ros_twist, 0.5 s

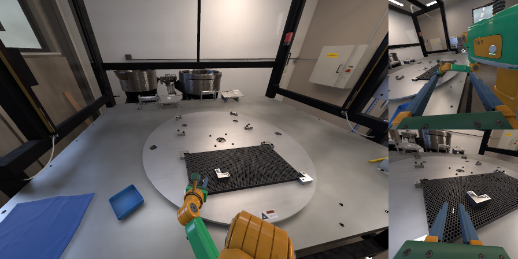R 307 -433 966, 29 -86 -41, -95 -32 0, 26. L 333 76 1148, -44 -90 -7, -90 44 -6, 80. Camera 105 -74 1482, 49 -71 -51, -82 -57 0

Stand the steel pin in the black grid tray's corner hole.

right_twist: {linear: {x: 0.001, y: -0.013, z: -0.040}, angular: {x: 0.02, y: 0.00, z: -0.13}}
right_gripper: {position: 0.026}
left_twist: {linear: {x: 0.000, y: 0.000, z: 0.000}, angular: {x: 0.00, y: 0.00, z: 0.00}}
left_gripper: {position: 0.080}
